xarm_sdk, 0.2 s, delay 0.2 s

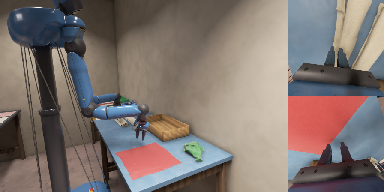R 426 -254 83, 1 34 -94, -76 61 22, 30. L 411 337 52, 0 0 -100, 100 4 0, 14. Base. Camera 83 -1223 541, 36 92 -17, 93 -37 -4
right.set_servo_cartesian([425.6, -254.0, 83.3, 167.0, 15.3, -132.0])
right.set_gripper_position(276)
left.set_servo_cartesian([410.9, 336.6, 52.4, 179.9, 0.1, 92.4])
left.set_gripper_position(124)
base.move(0.0, 0.0, 0.0)

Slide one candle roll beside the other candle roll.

left.set_servo_cartesian([413.3, 336.9, 56.6, 179.9, 0.1, 92.4])
base.move(-0.1, 0.1, 0.0)
